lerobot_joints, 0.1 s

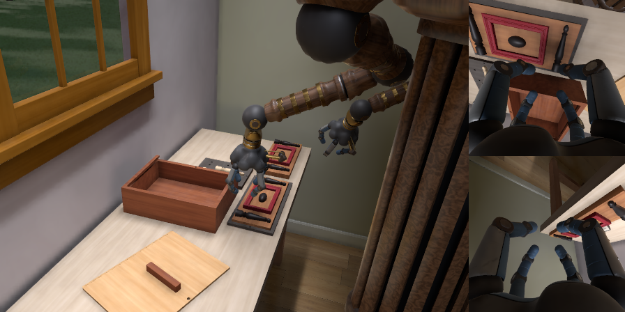R joints 64 73 -130 104 18 -52 49, 683 -385 143, 56 -13 -82, 73 54 41, 60, tips 0 -40 179, 40 0 179, 0 40 179, -39 0 179. L joints -69 75 128 114 -47 -62 -52, 538 124 146, 16 -4 -99, -97 -17 -16, 70, tips 0 45 179, 45 0 179, 0 -45 179, -45 0 179. Torso joints 568. Base. Camera -463 712 867, 78 -42 -46, -45 -89 5
{"right_j1.pos": 63.5, "right_j2.pos": 73.3, "right_j3.pos": -129.6, "right_j4.pos": 103.7, "right_j5.pos": 17.7, "right_j6.pos": -52.2, "right_j7.pos": 49.1, "right_grip.pos": 31, "right_thumb_x.pos": 0.0, "right_thumb_y.pos": -40.0, "right_thumb_z.pos": 179.1, "right_index_x.pos": 40.0, "right_index_y.pos": 0.2, "right_index_z.pos": 179.0, "right_middle_x.pos": 0.2, "right_middle_y.pos": 40.1, "right_middle_z.pos": 178.9, "right_ring_x.pos": -39.4, "right_ring_y.pos": -0.3, "right_ring_z.pos": 178.7, "left_j1.pos": -69.5, "left_j2.pos": 74.8, "left_j3.pos": 127.5, "left_j4.pos": 113.7, "left_j5.pos": -47.2, "left_j6.pos": -61.7, "left_j7.pos": -52.4, "left_grip.pos": 36, "left_thumb_x.pos": 0.0, "left_thumb_y.pos": 44.9, "left_thumb_z.pos": 178.8, "left_index_x.pos": 45.1, "left_index_y.pos": 0.0, "left_index_z.pos": 179.2, "left_middle_x.pos": -0.1, "left_middle_y.pos": -44.7, "left_middle_z.pos": 178.9, "left_ring_x.pos": -44.9, "left_ring_y.pos": 0.2, "left_ring_z.pos": 179.2, "t1.pos": 568.1, "forward.pos": 0.0, "left.pos": 0.0, "turn_left.pos": 0.0}

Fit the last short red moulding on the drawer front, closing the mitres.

{"done": true}
